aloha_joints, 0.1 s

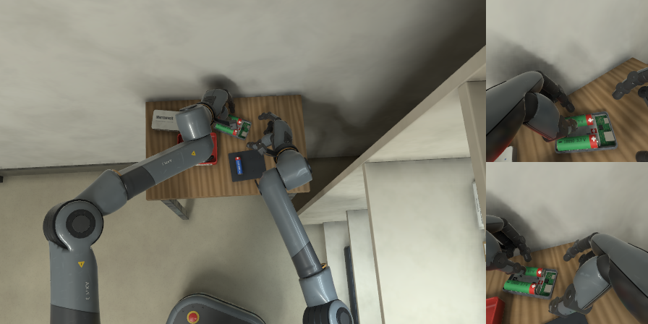R joints 58 10 -44 59 38 -47 71, 748 102 38, 1 65 -76, 99 -12 -9, 47, tips 17 3 124, 27 89 125, 6 44 75, -13 40 66. L joints 92 51 -112 74 81 -30 80, 768 198 40, 3 -31 -95, -96 -29 6, 3, tips 17 -32 123, 25 -60 124, 6 -44 75, -13 -40 67. Torso joints 577. Base. Camera 384 31 1176, 23 7 -97, 35 -94 2
[1.602, 0.882, -1.955, 1.296, 1.408, -0.519, 1.393, 0.03, 0.017, -0.032, 0.123, 0.025, -0.060, 0.124, 0.006, -0.044, 0.075, -0.013, -0.040, 0.067, 1.015, 0.180, -0.766, 1.023, 0.669, -0.814, 1.236, 0.49, 0.017, 0.003, 0.124, 0.027, 0.089, 0.125, 0.006, 0.044, 0.075, -0.013, 0.040, 0.066, 0.577, 0.000, 0.000, 0.000]

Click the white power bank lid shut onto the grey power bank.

[1.605, 0.884, -1.953, 1.298, 1.412, -0.522, 1.389, 0.05, 0.017, -0.030, 0.123, 0.025, -0.062, 0.124, 0.006, -0.044, 0.075, -0.013, -0.040, 0.067, 1.014, 0.181, -0.766, 1.024, 0.668, -0.814, 1.236, 0.49, 0.016, 0.003, 0.124, 0.028, 0.089, 0.125, 0.006, 0.044, 0.074, -0.013, 0.040, 0.066, 0.577, 0.000, 0.000, 0.000]
